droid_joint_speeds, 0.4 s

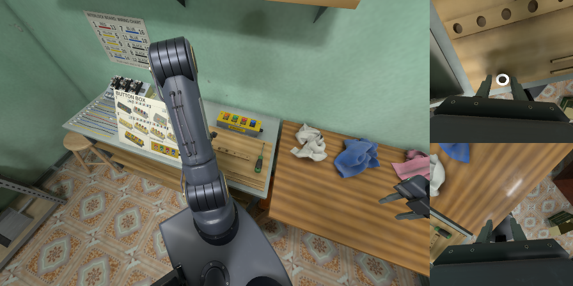R joints -6 37 18 79 -30 75 35, 523 -117 1036, 0 0 -100, -8 -100 0, 39. L joints 68 18 1 139 -60 9 12, 152 411 815, 0 0 -100, 36 -93 0, 41. Torso joints 529. Base. Head 60 55. Camera 8 63 1531, 29 49 -82, 86 -50 0

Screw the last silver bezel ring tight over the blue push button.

[0.00, 0.00, 0.00, 0.00, 0.00, 0.00, 0.00, 0.64, -0.30, 0.12, -0.35, -0.01, -0.26, -0.16, 0.29, 0.62, 0.000, 0.000, 0.000, 0.000, 0.00, 0.00]
